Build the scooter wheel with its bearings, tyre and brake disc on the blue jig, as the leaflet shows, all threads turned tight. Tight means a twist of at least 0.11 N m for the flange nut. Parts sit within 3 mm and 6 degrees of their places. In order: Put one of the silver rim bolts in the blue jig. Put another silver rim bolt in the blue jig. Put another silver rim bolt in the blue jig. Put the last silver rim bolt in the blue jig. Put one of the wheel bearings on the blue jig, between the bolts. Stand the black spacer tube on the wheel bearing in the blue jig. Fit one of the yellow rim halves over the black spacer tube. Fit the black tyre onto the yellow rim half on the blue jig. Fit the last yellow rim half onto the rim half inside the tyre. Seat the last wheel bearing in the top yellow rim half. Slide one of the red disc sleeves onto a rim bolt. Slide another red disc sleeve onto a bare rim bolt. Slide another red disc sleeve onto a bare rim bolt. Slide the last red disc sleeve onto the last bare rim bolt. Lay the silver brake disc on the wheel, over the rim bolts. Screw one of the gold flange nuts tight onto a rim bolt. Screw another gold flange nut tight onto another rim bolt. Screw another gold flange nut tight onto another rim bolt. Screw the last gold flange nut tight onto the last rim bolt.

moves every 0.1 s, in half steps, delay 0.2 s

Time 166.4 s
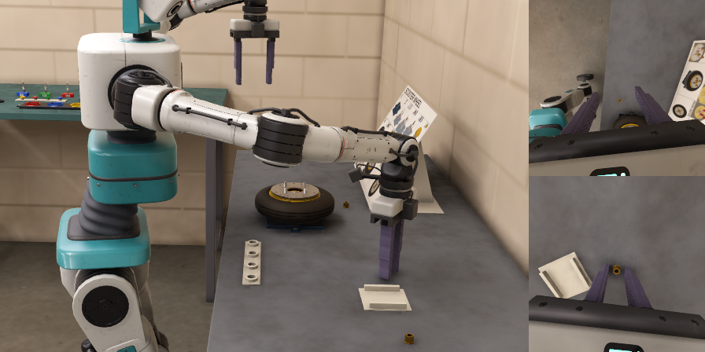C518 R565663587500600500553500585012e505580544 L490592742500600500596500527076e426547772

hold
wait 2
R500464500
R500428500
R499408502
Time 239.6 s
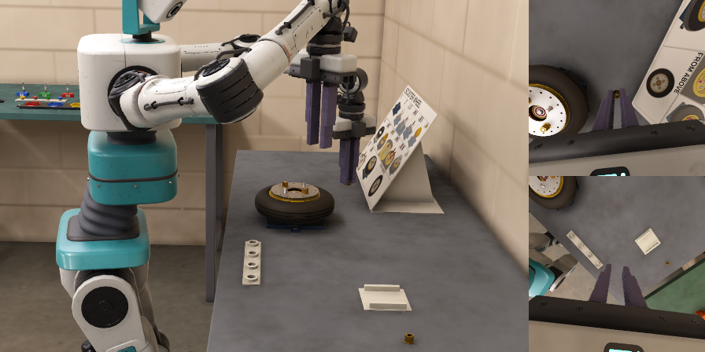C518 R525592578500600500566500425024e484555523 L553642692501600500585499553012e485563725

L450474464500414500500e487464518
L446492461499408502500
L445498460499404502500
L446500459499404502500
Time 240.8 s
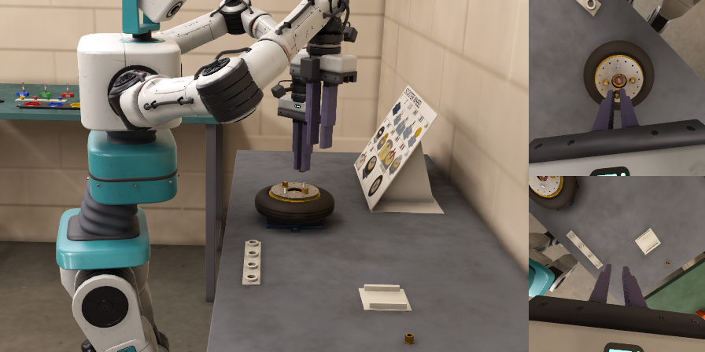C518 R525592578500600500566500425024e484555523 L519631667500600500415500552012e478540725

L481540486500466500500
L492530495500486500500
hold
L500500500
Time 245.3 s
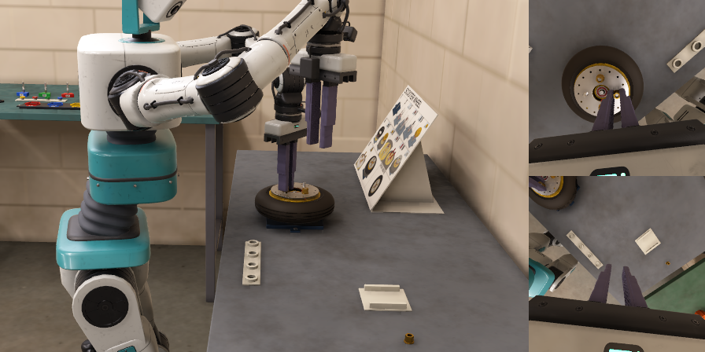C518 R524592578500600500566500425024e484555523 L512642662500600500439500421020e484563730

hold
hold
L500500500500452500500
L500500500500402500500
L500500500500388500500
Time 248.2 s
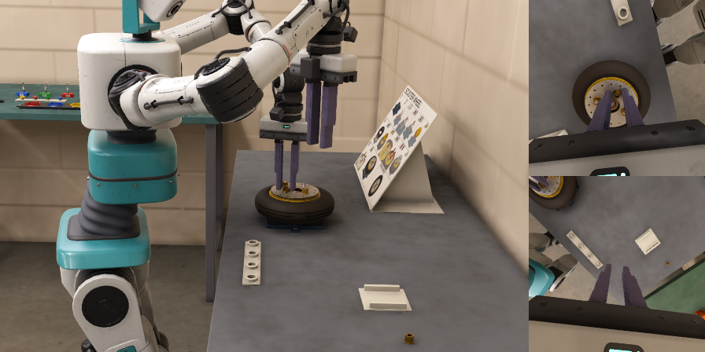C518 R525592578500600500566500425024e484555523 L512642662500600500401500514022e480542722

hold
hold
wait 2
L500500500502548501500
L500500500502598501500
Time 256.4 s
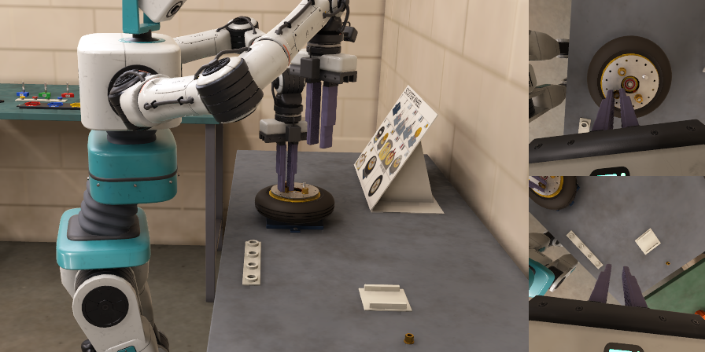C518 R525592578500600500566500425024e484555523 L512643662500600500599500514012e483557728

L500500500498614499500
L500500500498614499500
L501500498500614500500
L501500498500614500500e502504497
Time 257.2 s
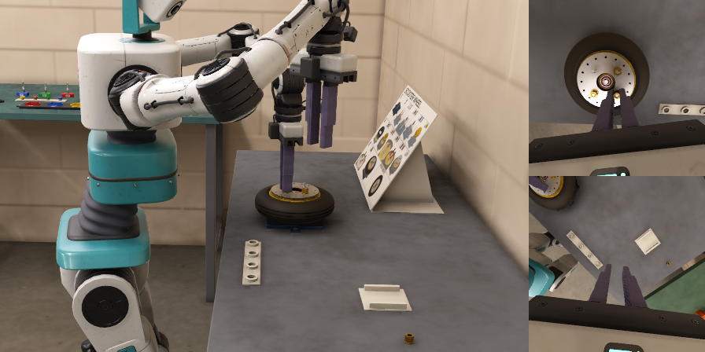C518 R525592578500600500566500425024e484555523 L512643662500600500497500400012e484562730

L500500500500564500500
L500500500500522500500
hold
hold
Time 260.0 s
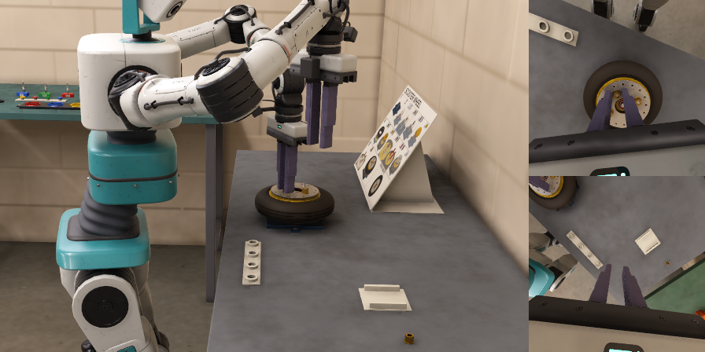C518 R525592578500600500566500425024e484556523 L512643661500600500434500575022e482548724

L500500500500396500478
L500500500502436501500
L500498500500478500500
L502500501500496500500
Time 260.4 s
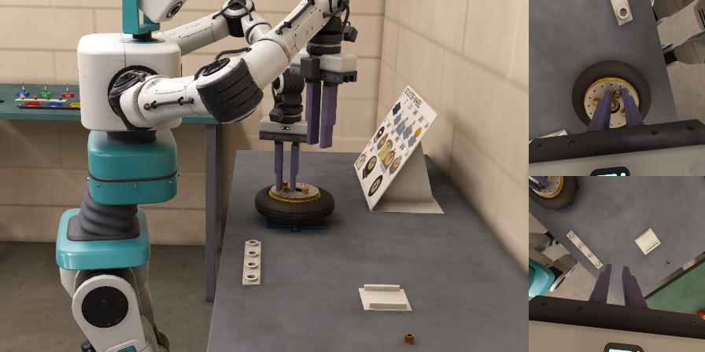C518 R524592578500600500566500425024e484556523 L512643661500600500401500514022e481544722

hold
hold
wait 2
L500500500500548500500
L500500500500598500500
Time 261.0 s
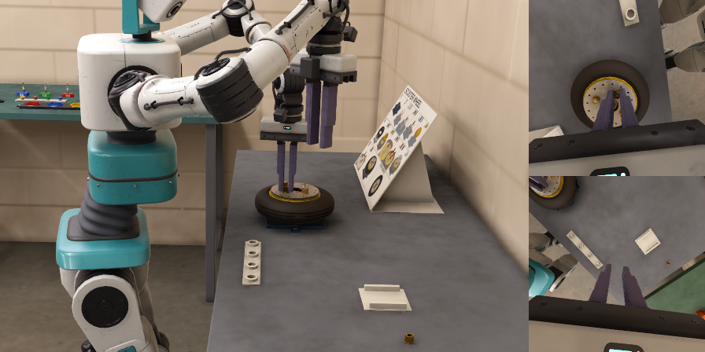C518 R524592578500600500566500425024e484556523 L512643661500600500401500513012e481544722

L500500500500612500500
L500500500500612500500
L500500500500614500500
L500500500500614500500e502514508
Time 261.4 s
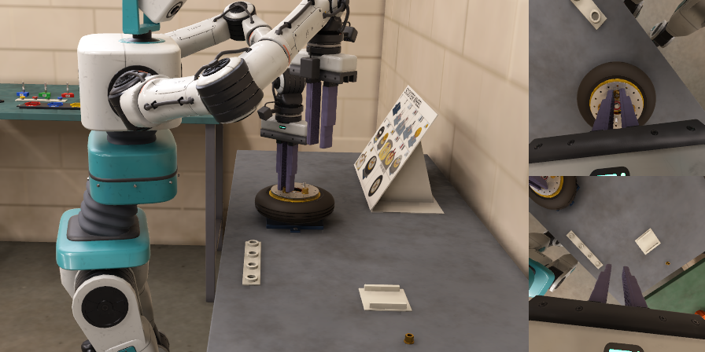C518 R525592578500600500566500425024e484556523 L512643661500600500432500573012e482549725

L502500501500612500500
L500500500500612500500
L500500500500614500500
L500500500500614500500
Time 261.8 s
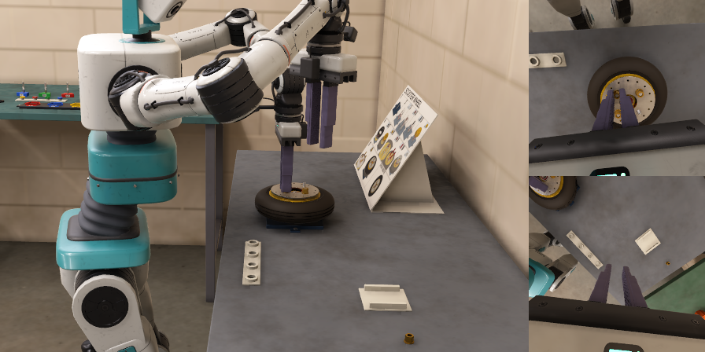C518 R524592578500600500566500425024e484556523 L512643661500600500512500599012e483553727

L500500500500612500500e501512506
L500502500500612500500
L501502498500614500500
L501502498500614500500
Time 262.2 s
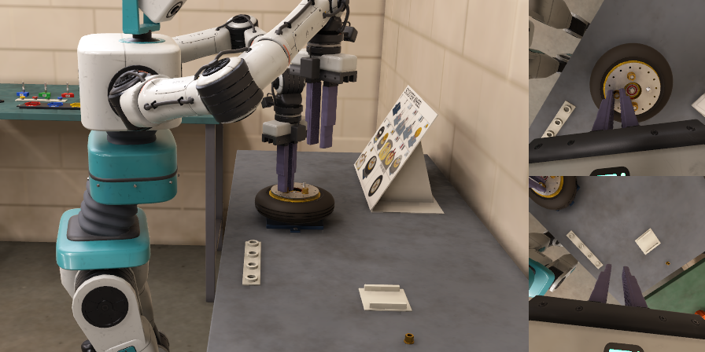C518 R525592578500600500566500425024e484555523 L512643662500600500584500555012e483556728

L500502500499614502500e501508503
L500502500499614502500
L501502498500612500500
L501502498500612500500
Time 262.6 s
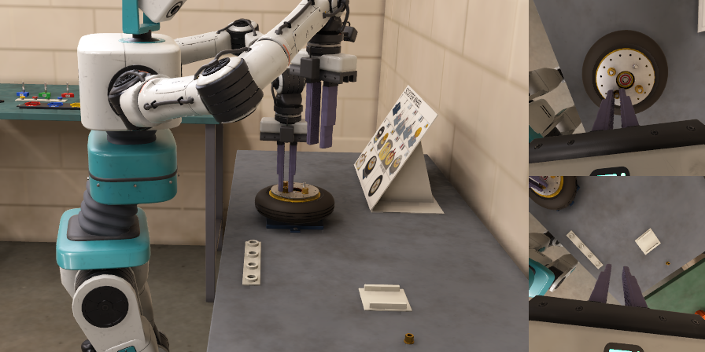C518 R525592578500600500566500425024e484555523 L512643662500600500596500471012e483559729

L500502500498614499500
L500502500498614499500
L500502500500614500500
L500502500502612501500e502504497
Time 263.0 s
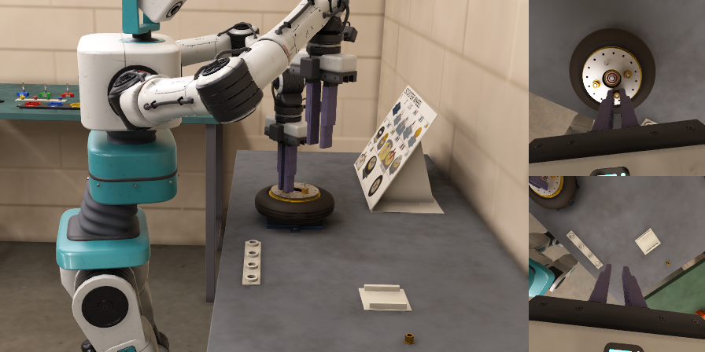C518 R525592578500600500566500425024e484555523 L512643662501600500539500408012e483562730

L500502500500612500500
L500502500500606500510
L500502500500566500500
hold
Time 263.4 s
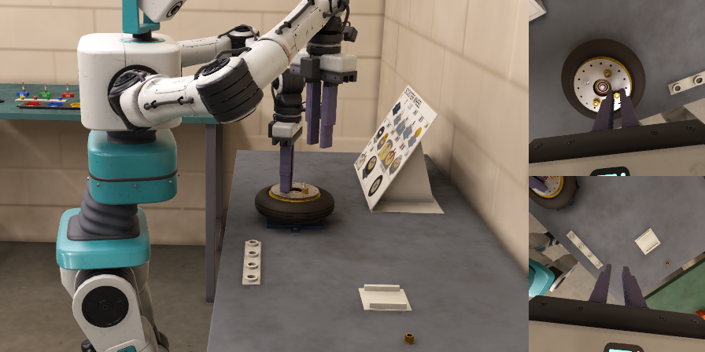C518 R525592578500600500566500425024e484555523 L513643662500600500455500410012e484564730

hold
hold
hold
hold
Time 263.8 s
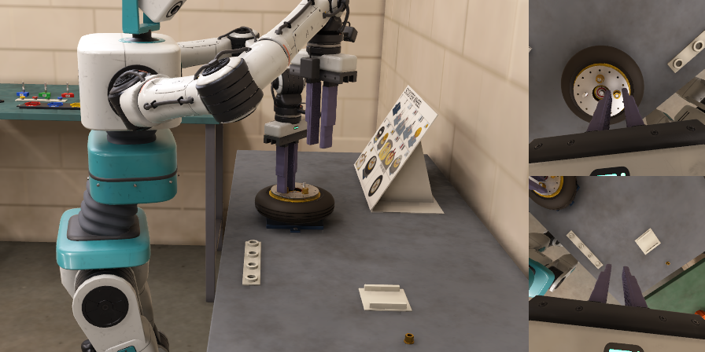C518 R525592578500600500566500425024e484555523 L513643662500600500439500420022e484564730

hold
L500498500500452500500
L500498500500404500500
L500500500500388500500e499488497
L500500500500388500500
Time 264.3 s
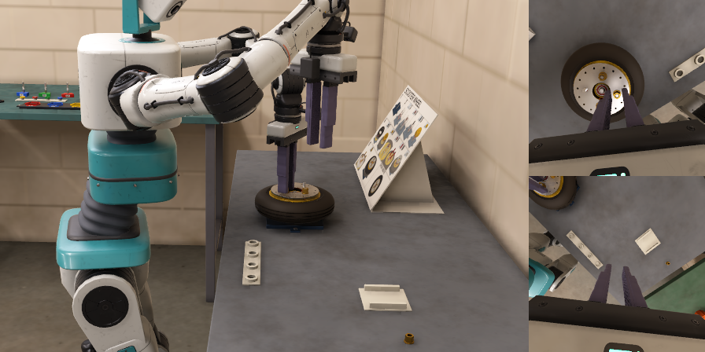C518 R525592578500600500566500425024e484555523 L512643662500600500472500404022e484563730

L500500500500388500500
L500500500500386500500
L500500500500386500500e498486499
L500500500500386500500
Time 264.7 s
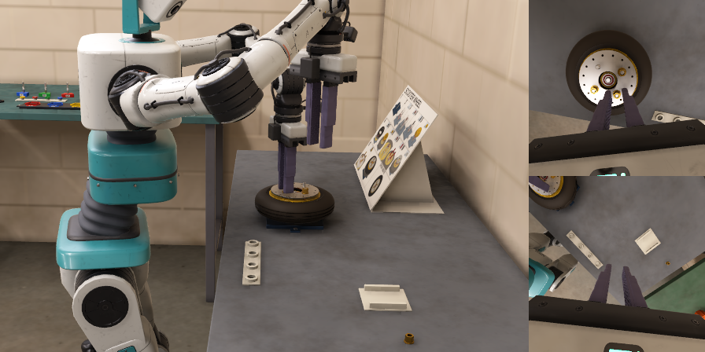C518 R525592578500600500566500425024e484555523 L513643662500600500555500417022e484561729

L501498498498388499500
L498500499498388499500
L497500501500386500500e498484496
L500500500500386500500
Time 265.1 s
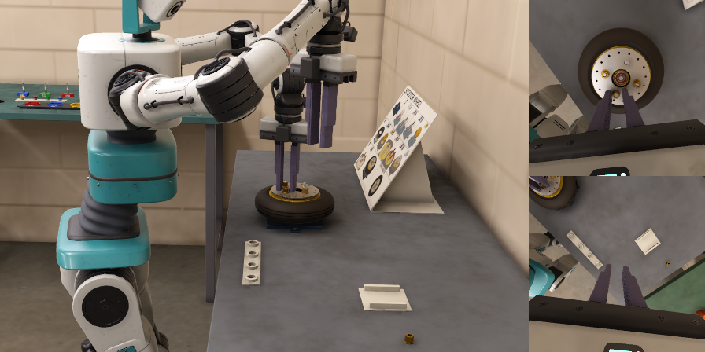C518 R525592578500600500566500425024e484555523 L512643662500600500599500489022e483559729

L503498499500388500500
L500500500500388500500
L500500500500386500500e498480492
L500500500500386500500
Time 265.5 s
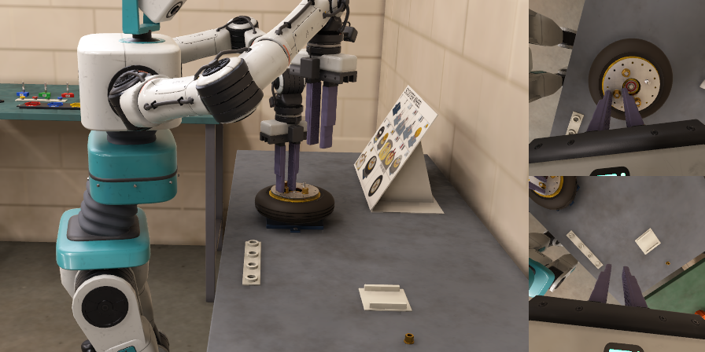C518 R525592578500600500566500425024e484555523 L512643662500600500573500569022e483556728

L500500500500388500500
L500500500500388500500
L500500500500386500500
L500498500501386498500
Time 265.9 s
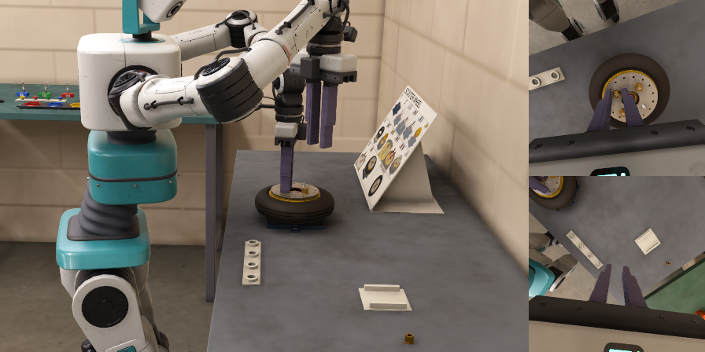C518 R525592578500600500566500425024e484555523 L512643662499600500494500600022e483552726

L500500500501388498500
L500500500500388500500e496474488
L499500502500386500500
L500498500500394500478
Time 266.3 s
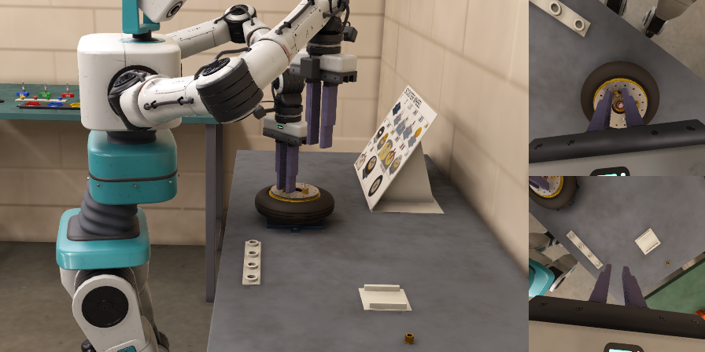C518 R525592578500600500566500425024e484555523 L512643662500600500420500560022e482547724

L498500499500436500500
L502500501500478500500
L500500500
hold
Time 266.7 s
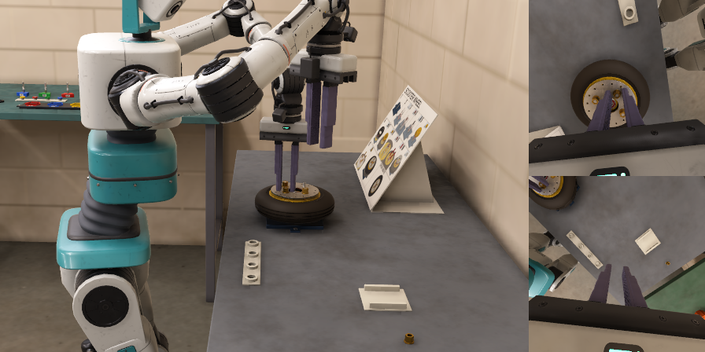C518 R525592578500600500566500425024e484555523 L512643662500600500401500512022e481544722

hold
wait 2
L500500500500548500500
L500500500500596500500
L500500500499610502500
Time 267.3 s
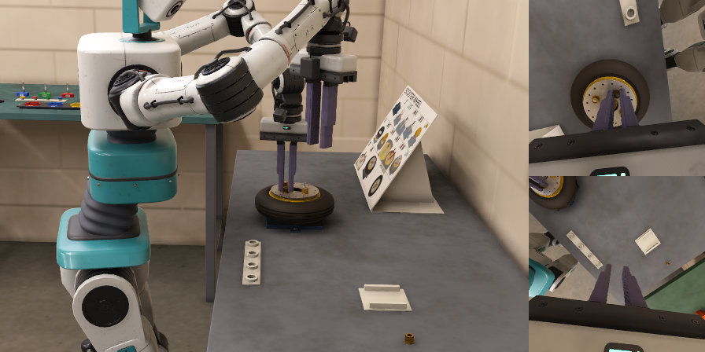C518 R525592578500600500566500425024e484555523 L512643662500600500402500518012e481545723

L500500500499608502500
L500500500500610500500
L500500500500610500500
L500500500500610500500e501514506
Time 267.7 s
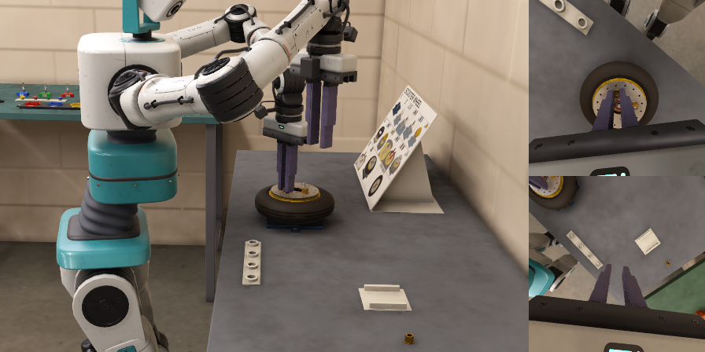C518 R525592578500600500566500425024e484555523 L513643662500600500447500585012e482550726

L500500500500610500500
L500500500500610500500
L500500500500610500500
L500500500500610500500
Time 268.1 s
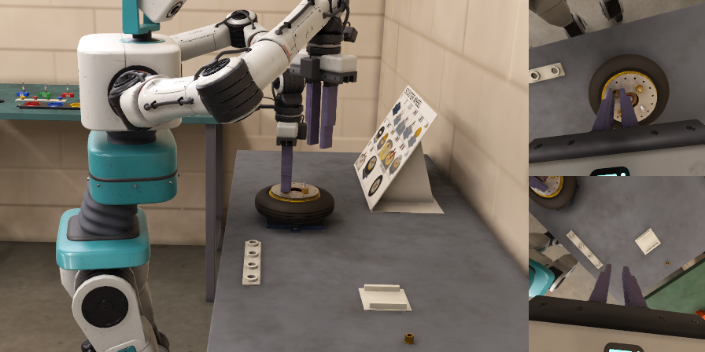C518 R525592578500600500566500425024e484556523 L512643661500600500529500596012e483554727

L500500500500610500500e501512506
L500500500500610500500
L500500500500610500500
L500500500500610500500
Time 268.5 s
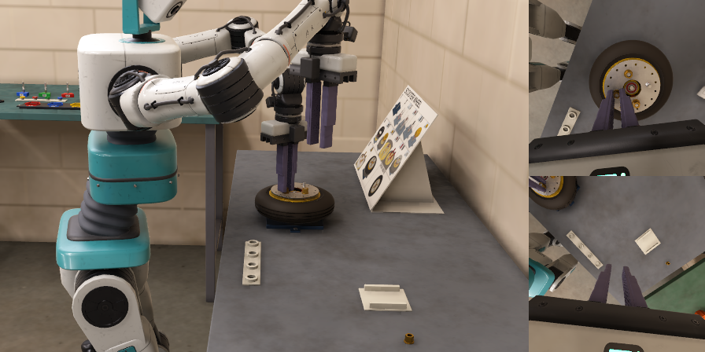C518 R525592578500600500566500425024e484555523 L512643661500600500591500542012e483557728

L500500500500610500500e500506504
L500500500500610500500
L500500500500610500500
L500500500500610500500
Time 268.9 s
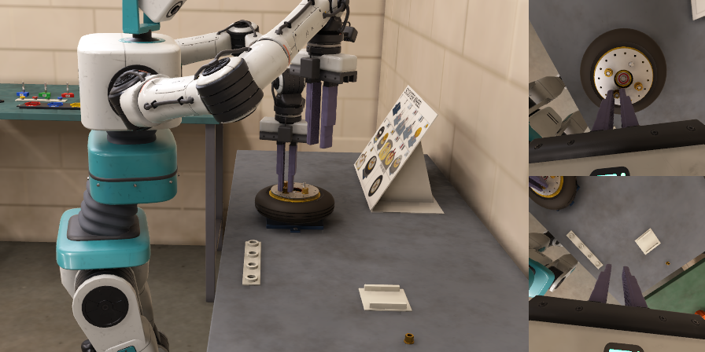C518 R525592578500600500566500425024e484555523 L512643662500600500591500459012e483560729

L500500500500610500500
L500500500500610500500e500506504
L500500500500610500500
L500500500500612500500
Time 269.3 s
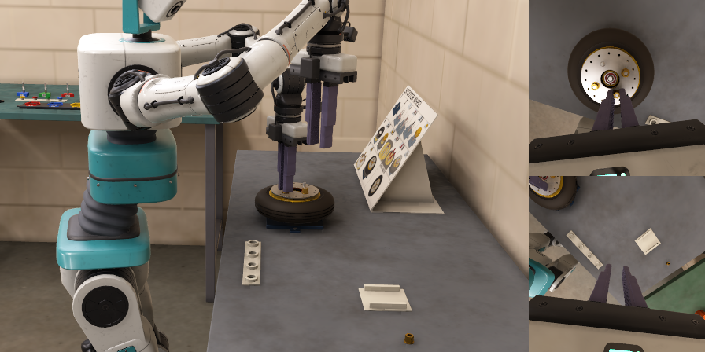C518 R525592578500600500566500425024e484555523 L512643662500600500530500405012e484562730

L501500498500604500500
L501500498500564500500
L500500500500524500500
hold
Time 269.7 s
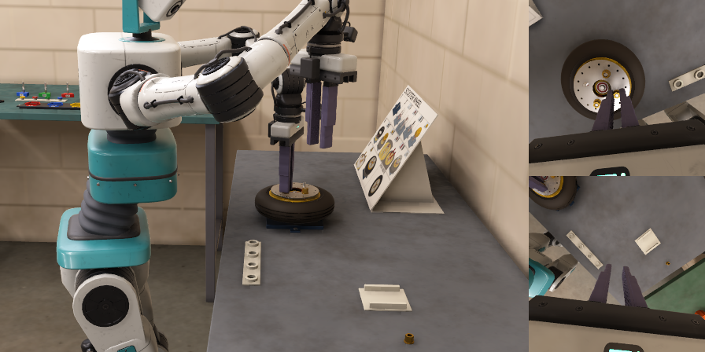C518 R525592578500600500566500425024e484555523 L513643662500600500456500410013e484564730

hold
L500500500500502500511
hold
hold
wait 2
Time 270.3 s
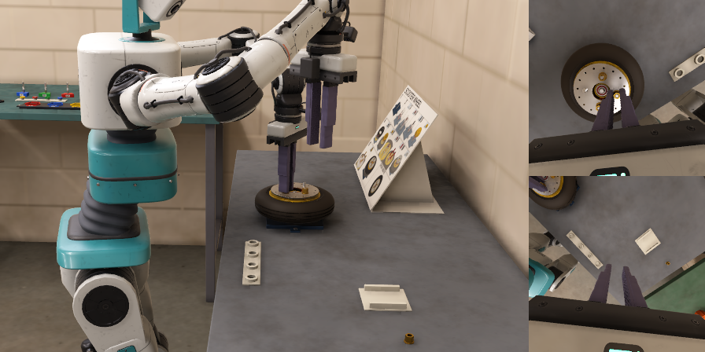C518 R525592578500600500566500425024e484555522 L513643662500600500452500412013e484564730

hold
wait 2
R514518478500486500512 L497464508500498500500
R532538454500468500500 L493430519500494500500
R542552437500456500500 L485424550500482500500e467454548
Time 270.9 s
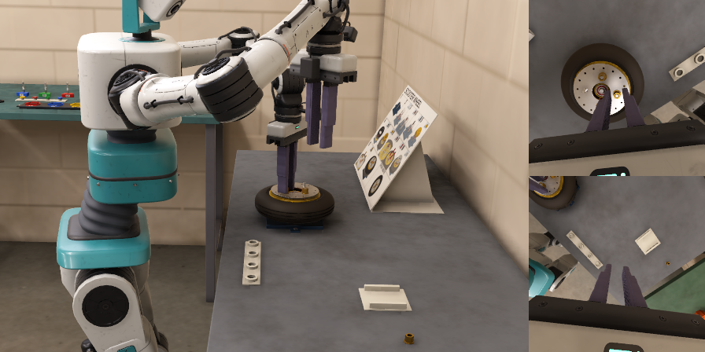C518 R525592577500600500568500426024e483556522 L512642662500600500451500413024e483562731

R550560428500448500500 L476432584499472502500e449456574
R553562423500444500500 L470438604499466502500e437470585
R553562420499444497500 L469444610502464501500e430480586
R553564420499444497500 L469446610502464501500e422482579
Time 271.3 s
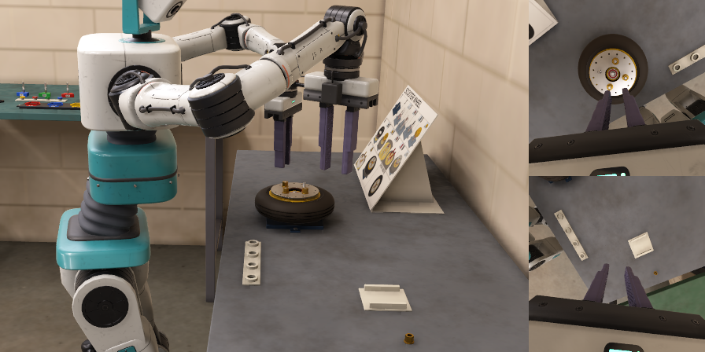C518 R535604563499600500589501454036e480563518 L508626675501600499466500406024e473554746

R553564420499444497500 L467444609501464503500e418484571
R555564421499444497500 L467444609501464503500
R555564421498444499500 L469446610502462501500
R555564421498444499500 L469446610502462501500
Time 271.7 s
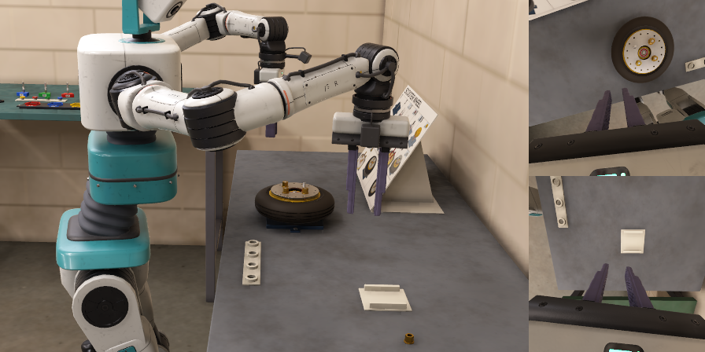C518 R547618545499600501600501496036e479567517 L501613699501600499493499400024e454551762

R555566424499446497500 L469444610501464503500
R548572435499454497500 L469444610501464503500e427502530
R536580450498464496500 L469448606502464501500e434502522
R522586469498478496500 L473456587502470501500e451502514
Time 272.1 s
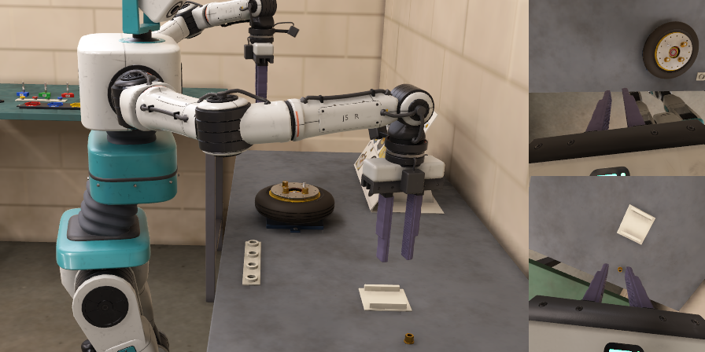C518 R558633528498600501593501537036e485570521 L494601724501600499521499402024e436552772

R514586485499490497500 L480468565502478504500
R508576495 L489484536503488502500
R503560499e507512504 L500496512502496501500
R500534500
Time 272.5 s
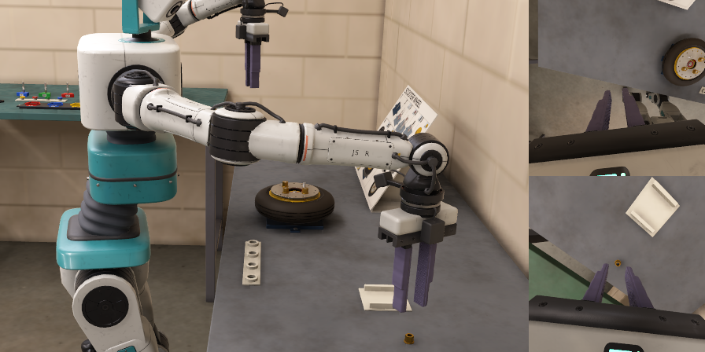C518 R562652522499600500587501550036e488576523 L489592741500600499540499408024e427553774

L500500500
hold
hold
R503506499500528500500 L500500500
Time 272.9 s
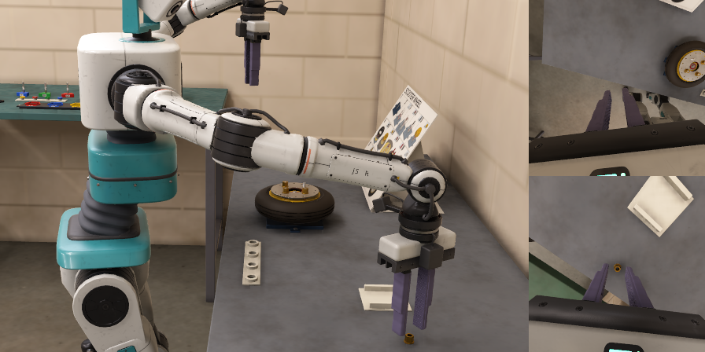C518 R562658522500600500587500550036e489576524 L489592741500600500540500408024e428553774

R504514500500554500500
R502520501500544500500
R500524500500524500464
R502516501
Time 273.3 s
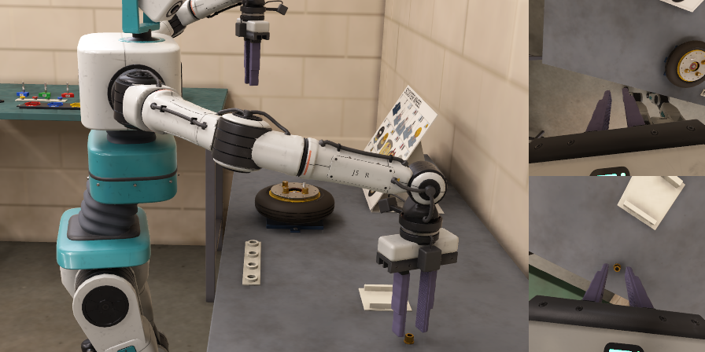C518 R563660522500600500596500527036e489577524 L489592741500600500540500408024e428553774

hold
hold
R499500497
hold
